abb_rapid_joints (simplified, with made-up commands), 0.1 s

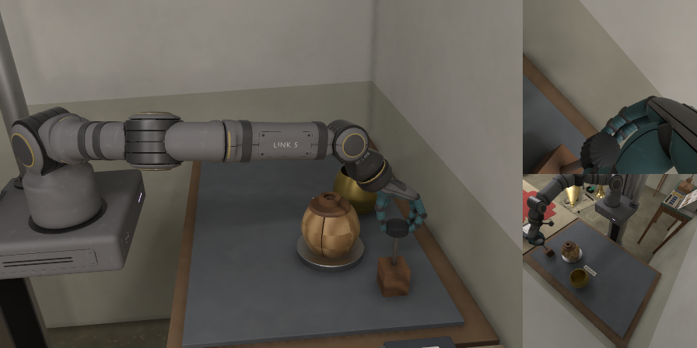R joints 39 79 70 54 -78 45 15, 696 -94 162, 0 0 -100, 100 1 0, 34, tips 13 15 104, 19 61 105, 4 62 105. Torso joints 585. Base. Camera 425 -871 694, 2 89 -46, 100 -6 -5
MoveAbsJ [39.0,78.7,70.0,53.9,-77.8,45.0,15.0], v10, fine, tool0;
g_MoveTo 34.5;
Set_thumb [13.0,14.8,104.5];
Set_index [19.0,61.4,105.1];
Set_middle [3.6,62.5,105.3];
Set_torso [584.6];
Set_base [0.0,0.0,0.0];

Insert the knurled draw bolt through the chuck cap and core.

MoveAbsJ [39.2,76.1,71.3,53.8,-76.0,47.5,14.1], v150, fine, tool0;
g_MoveTo 19.5;
Set_thumb [15.0,42.3,96.5];
Set_index [17.6,43.7,100.1];
Set_middle [4.0,51.4,102.1];
Set_base [0.0,0.1,0.0];
